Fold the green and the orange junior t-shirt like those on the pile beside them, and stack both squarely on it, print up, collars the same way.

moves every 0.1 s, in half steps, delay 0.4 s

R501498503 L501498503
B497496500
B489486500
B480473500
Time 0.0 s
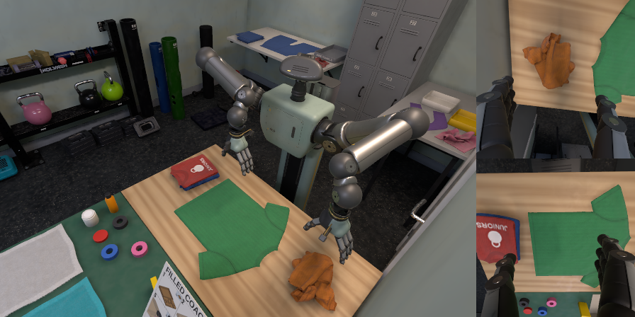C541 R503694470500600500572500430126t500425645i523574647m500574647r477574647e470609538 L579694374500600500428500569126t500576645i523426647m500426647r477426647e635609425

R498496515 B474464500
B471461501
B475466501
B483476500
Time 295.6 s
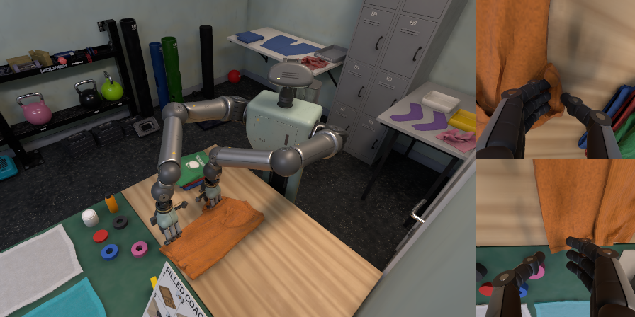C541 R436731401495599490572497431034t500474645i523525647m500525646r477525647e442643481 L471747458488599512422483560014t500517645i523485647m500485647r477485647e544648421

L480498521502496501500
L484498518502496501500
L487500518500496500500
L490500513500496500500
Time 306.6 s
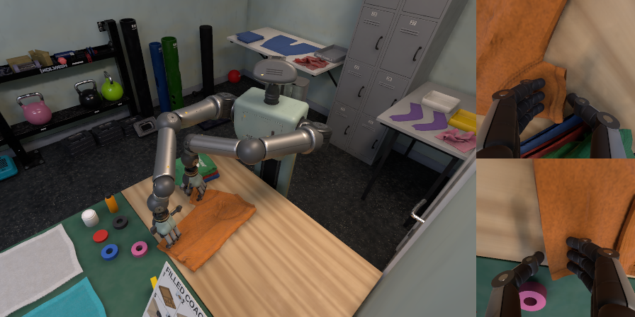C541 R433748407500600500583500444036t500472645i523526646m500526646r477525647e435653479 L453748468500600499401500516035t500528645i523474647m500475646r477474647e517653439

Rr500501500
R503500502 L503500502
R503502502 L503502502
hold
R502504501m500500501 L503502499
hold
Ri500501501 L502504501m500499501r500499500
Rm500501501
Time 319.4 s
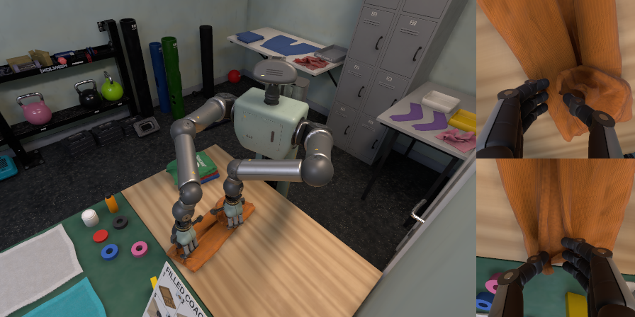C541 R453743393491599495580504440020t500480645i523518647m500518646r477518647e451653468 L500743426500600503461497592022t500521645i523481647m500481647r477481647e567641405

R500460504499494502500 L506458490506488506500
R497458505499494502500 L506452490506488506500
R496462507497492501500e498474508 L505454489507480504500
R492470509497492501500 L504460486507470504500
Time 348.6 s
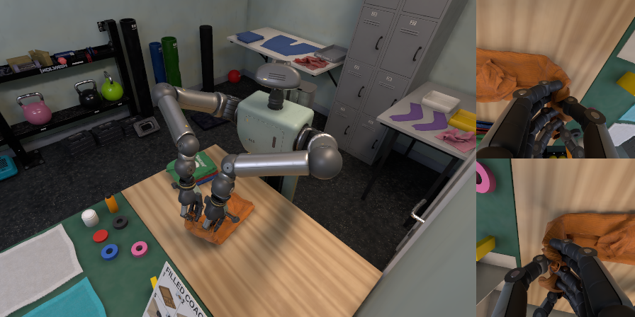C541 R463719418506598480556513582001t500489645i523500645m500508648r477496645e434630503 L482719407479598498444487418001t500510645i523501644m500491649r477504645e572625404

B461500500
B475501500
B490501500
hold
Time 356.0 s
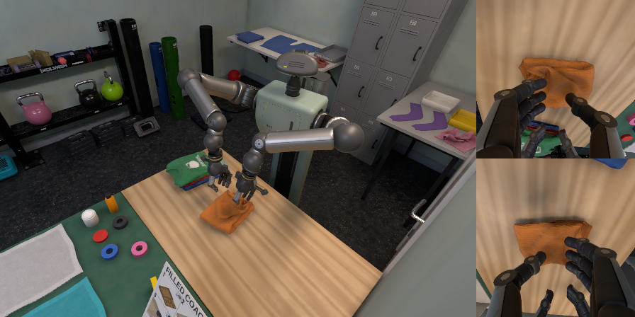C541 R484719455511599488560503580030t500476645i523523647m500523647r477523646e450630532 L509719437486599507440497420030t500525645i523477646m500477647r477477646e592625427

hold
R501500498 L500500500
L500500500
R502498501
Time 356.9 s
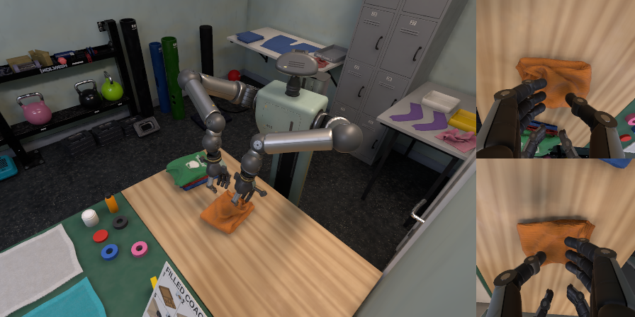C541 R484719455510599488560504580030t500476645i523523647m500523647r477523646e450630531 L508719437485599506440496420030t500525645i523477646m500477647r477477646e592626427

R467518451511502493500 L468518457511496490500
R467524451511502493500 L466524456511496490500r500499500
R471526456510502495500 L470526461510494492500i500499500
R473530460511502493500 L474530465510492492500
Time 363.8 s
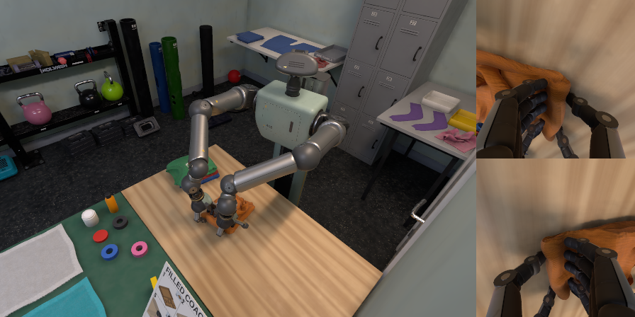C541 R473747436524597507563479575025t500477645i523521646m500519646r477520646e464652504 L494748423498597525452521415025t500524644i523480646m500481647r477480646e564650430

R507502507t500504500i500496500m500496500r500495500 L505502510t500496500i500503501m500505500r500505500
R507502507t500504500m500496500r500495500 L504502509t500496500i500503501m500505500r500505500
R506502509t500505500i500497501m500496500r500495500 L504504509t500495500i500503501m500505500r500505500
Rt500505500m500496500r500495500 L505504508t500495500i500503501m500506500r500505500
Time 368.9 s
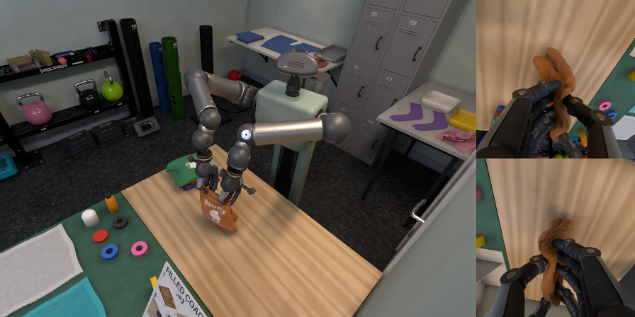C541 R474702437505598481558512580005t500484645i523503645m500507647r477499646e459624525 L494701423482598498443488419005t500517645i523499645m500495648r477502646e583619435

R486454484494502506500 L487454483492500505500
R488456481494502506500 L490456482492500505500
R489456479491502506500 L491456480491500506500
R489456479491502506500 L492458479491500506500
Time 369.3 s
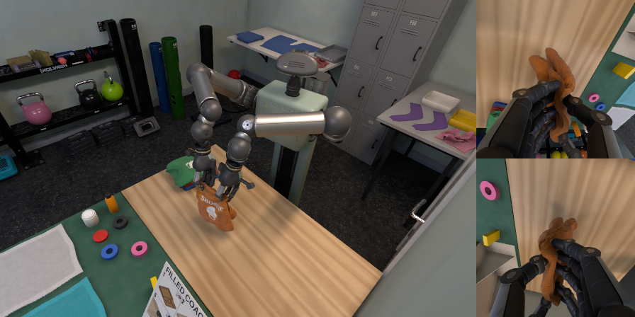C541 R472691434501597477558518579005t500484645i523503645m500507647r477499646e462619525 L491691419478597493444482420005t500517645i523499645m500495648r477502646e582615438

R490458478492502505500 L490458478494500506500
R492464479495502504500 L491462476494500506500
R493468481495502504500 L492470479495500504500
R495476485495500504500 L496478483496500502500
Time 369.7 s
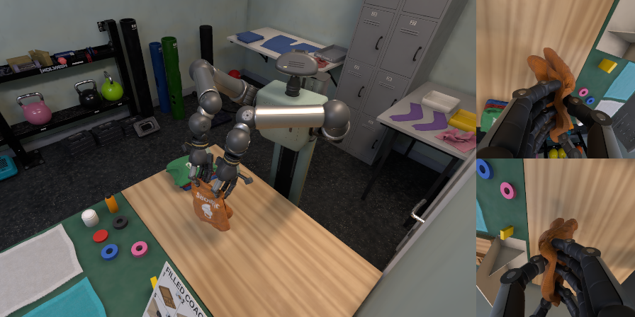C541 R469682429497596472559525577005t500484645i523503645m500507647r477499646e466615525 L488682415474596488444475421005t500517645i523499645m500495648r477502646e582612441

R495484490496500502500 L497482489496500502500
R498492496
R502496501
hold
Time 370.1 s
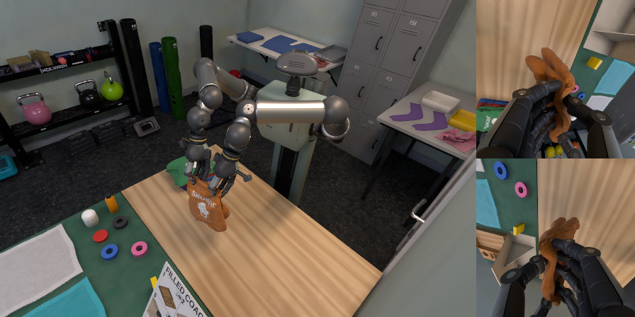C541 R467675424494595468559529575005t500484645i523503645m500507647r477499646e470613522 L486675410471595485445471422005t500517645i523499645m500495648r477502645e580611443

hold
hold
hold
hold
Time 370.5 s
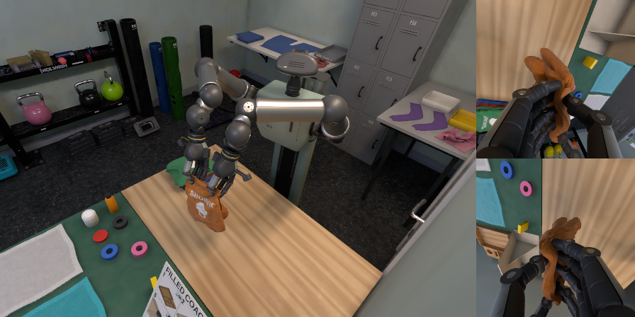C541 R466673423493594467558530575005t500484645i523503645m500507647r477499646e471613522 L486673408470594484445469422005t500517645i523499645m500495648r477502645e580610444

hold
hold
hold
hold
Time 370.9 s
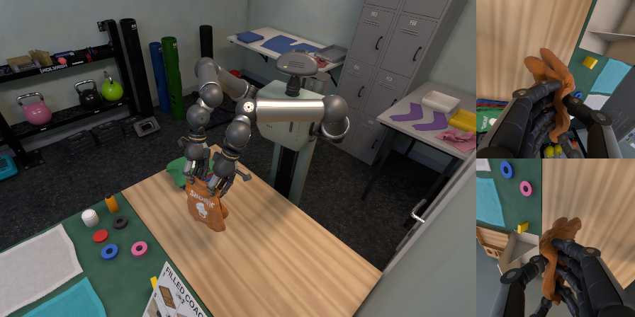C541 R466673423493594467558530575005t500484645i523503645m500507647r477499646e471613522 L486673409470594484445469422005t500517645i523499645m500495648r477502645e580610444

hold
B498496495
B492486482
B484473466
B476462451
B471455441
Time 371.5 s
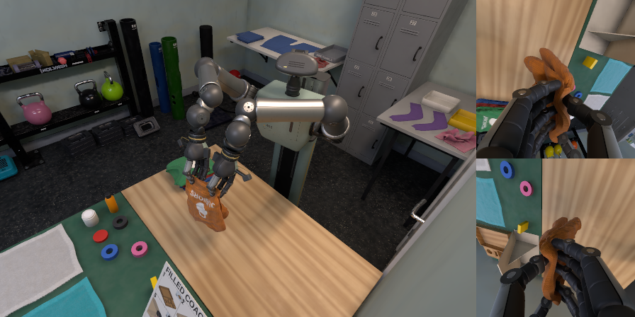C541 R466673423493594467558530575005t500484645i523503645m500507647r477499646e471613523 L486673409470594484445469422005t500517645i523499645m500495648r477502645e579610444

R498496511497500501500 B468451435
B469453438
B472458444
B479468456
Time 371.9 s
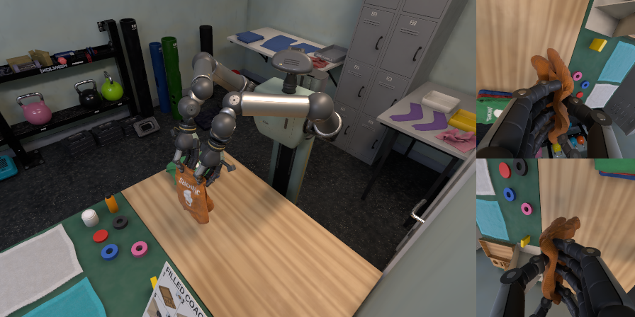C541 R447673450489594469567530568005t500484645i523503645m500507647r477499646e461613555 L465673433469594488436469429005t500517645i523500645m500495648r477502645e559610461

B487480472
B495492488
hold
hold
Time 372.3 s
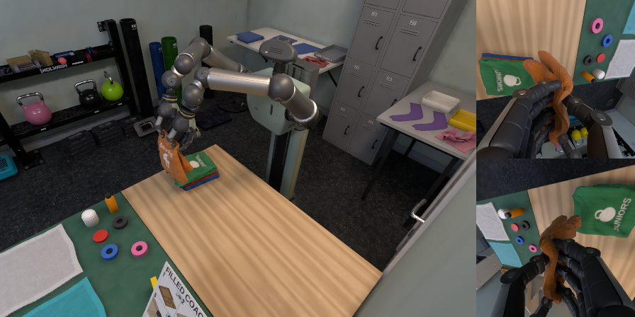C541 R423673499484594470578531555005t500484645i523503645m500507647r477499646e457613594 L438673479467594492425469442005t500517645i523500645m500495648r477502645e538610486

hold
hold
hold
hold
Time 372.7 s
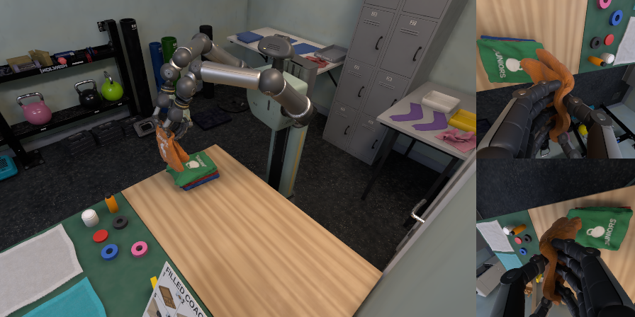C541 R421673506482594471579531552005t500484645i523503645m500507647r477499646e457613598 L434673486467594494423469444005t500517645i523500645m500495648r477502645e535611489

hold
hold
hold
hold
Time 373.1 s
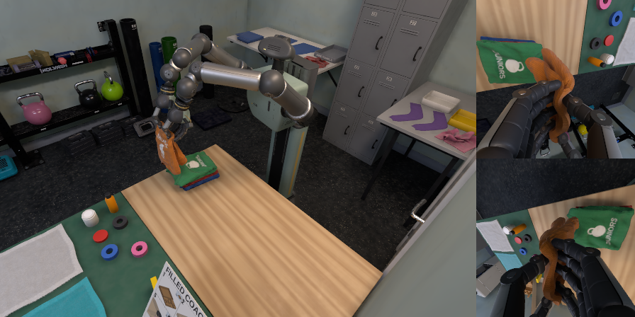C541 R421673507482594471580531552005t500484645i523503645m500507647r477499646e457613599 L434673487467594494423469445005t500517645i523500645m500495648r477502645e535610489

hold
hold
hold
hold
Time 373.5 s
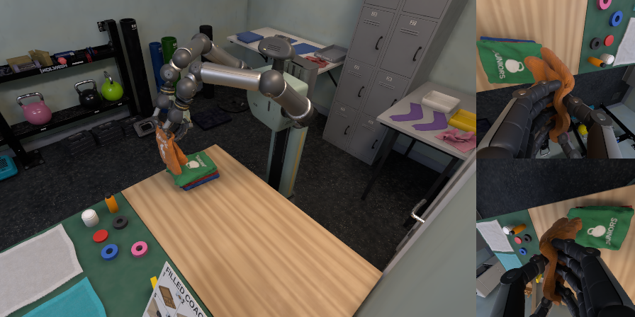C541 R421673506482594471580531552005t500484645i523503645m500507647r477499646e457613599 L434673486467594494423469444005t500517645i523500645m500495648r477502645e535611489

hold
hold
hold
hold
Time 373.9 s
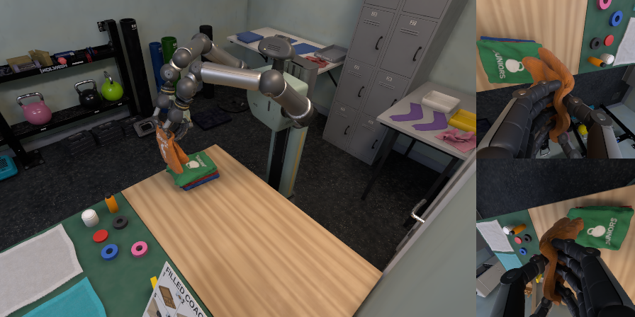C541 R421673507482594471580531552005t500484645i523503645m500507647r477499646e457613599 L434673487467594494423469444005t500517645i523500645m500495648r477502645e535610489

hold
hold
hold
hold
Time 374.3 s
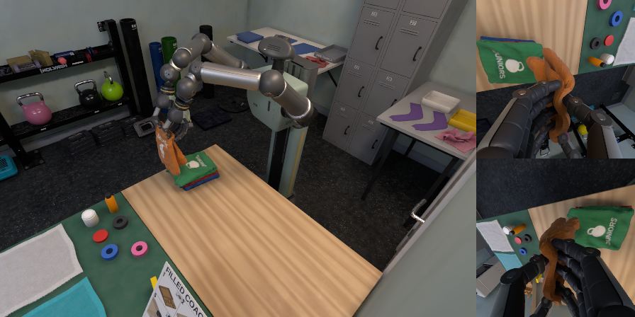C541 R421673507482594471580531552005t500484645i523503645m500507647r477499646e457613599 L434673487467594494423469444005t500517645i523500645m500495648r477502645e535611489

hold
hold
hold
hold
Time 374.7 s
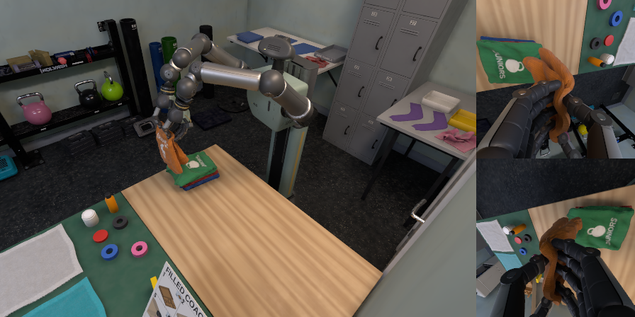C541 R421673507482594471580531552005t500484645i523503645m500507647r477499646e457613599 L434673487467594494423469444005t500517645i523500645m500495648r477502645e535611489

hold
hold
hold
hold
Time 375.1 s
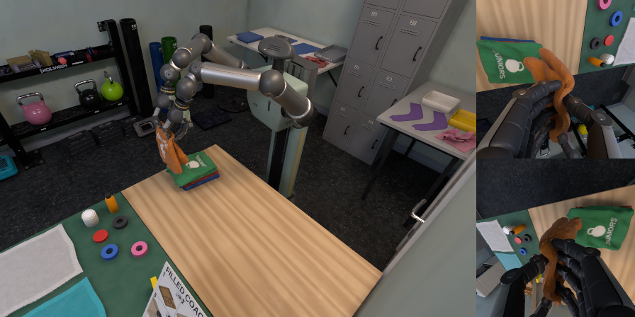C541 R421673507482594471580531552005t500484645i523503645m500507647r477499646e457613599 L434673487467594494423469444005t500517645i523500645m500495648r477502645e535611489

hold
hold
R499500497 L499500497
R495500492499502502500 L493502493499500502500
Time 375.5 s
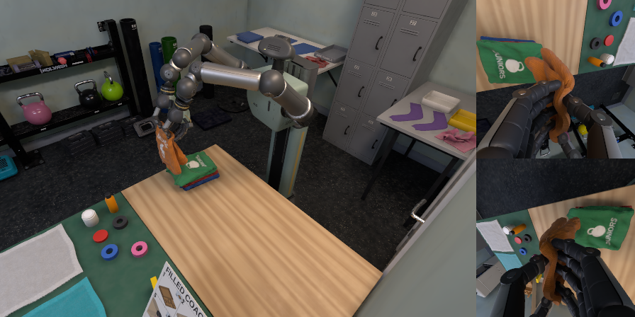C541 R421673507482594471580531552005t500484645i523503645m500507647r477499646e457613599 L434673487467594494423469444005t500517645i523500645m500495648r477502645e535611489

R488504488 L488506488498500503500
R486506484498502503500 L486510484498502503500
R488508485498502503500 L486514484498502503500
R490508486498502503500 L487514487
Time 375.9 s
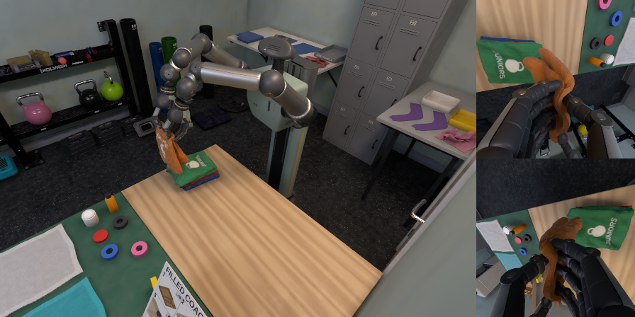C541 R420673506482594471580531552005t500484645i523503645m500507647r477499646e457614598 L434673486467594494423469445005t500517645i523500645m500495648r477502645e535611489

R490510489498502503500 L490512489498500503500
R494512491 L492514490
R494516494498500503500 L494518491498500503500
R493518493 L493520493
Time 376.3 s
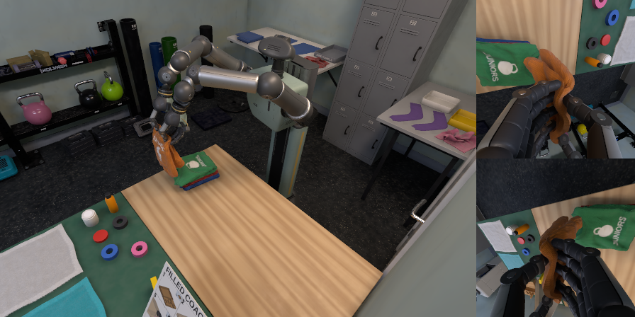C541 R417675503480593470580533550005t500484645i523503645m500507647r477499646e458615594 L430676483465593493423467446005t500517645i523500645m500495648r477502645e533613488

R494520494 L494522494
R496522495499500502500 L494522494499500502500
R498522496 L496522495498500503500
R498518499496500502500 L499520497
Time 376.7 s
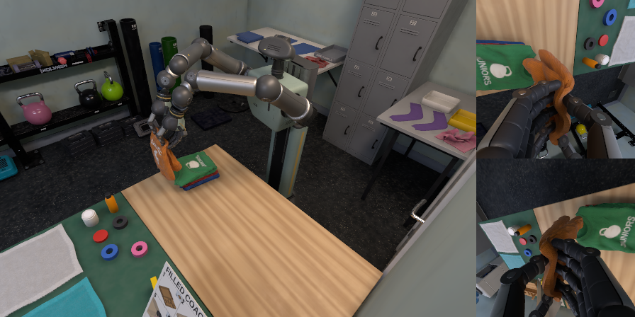C541 R415679500478593469579535550005t500484645i523503645m500507647r477499646e456618593 L428680480463592492423464446005t500517645i523500645m500495648r477502645e531616487

R500514500 L501516498
R501510503 L502510501
L502504501
hold
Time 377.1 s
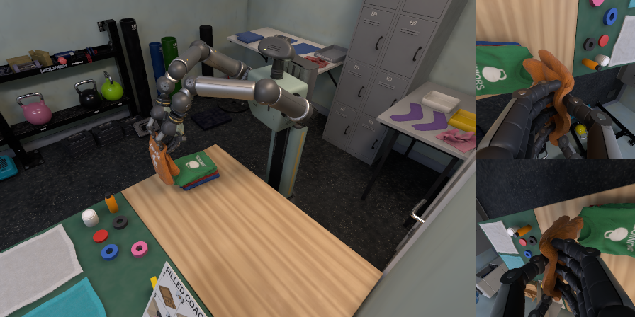C541 R413684499477592469579536549005t500484645i523503645m500507647r477499646e454620593 L426685479462592491424463447005t500517645i523500645m500495648r477502645e531618485

hold
hold
hold
hold
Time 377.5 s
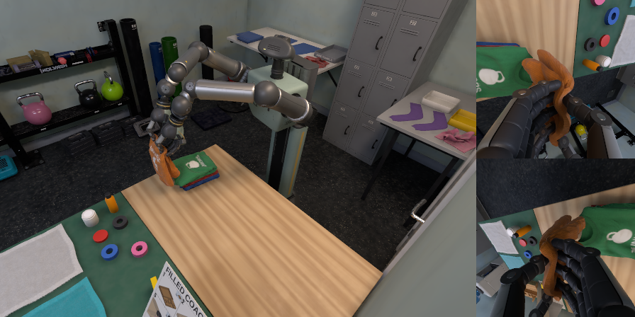C541 R413686499477592468579537549005t500484645i523502645m500507647r477499646e454621593 L426687478461592491424463447005t500517645i523500645m500495648r477502645e531619484

hold
L502496504
hold
hold
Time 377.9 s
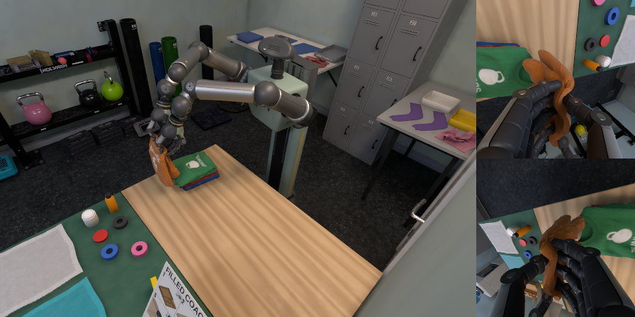C541 R413686499477592468579537549005t500484645i523502645m500507647r477499646e454621593 L426687478461592491424463447005t500517645i523500645m500495648r477502645e531619484

hold
hold
hold
hold
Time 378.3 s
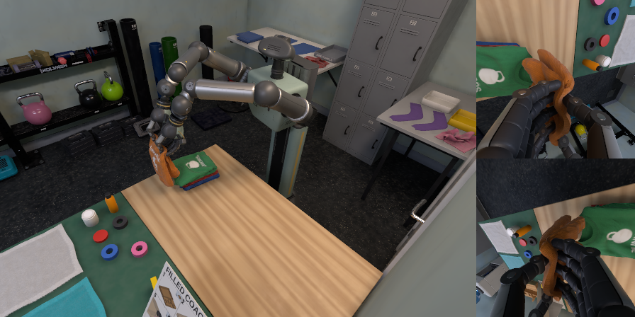C541 R413686499477592468579537549005t500484645i523502645m500507647r477499646e454621593 L426687479461592491424463447005t500517645i523500645m500495648r477502645e531619484

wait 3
R500514504 L501516503499500502500
R500532507 L500534504
R499538506499502502500 L500540504
R500534507 L501536506499500502500
R503528507 L504528505
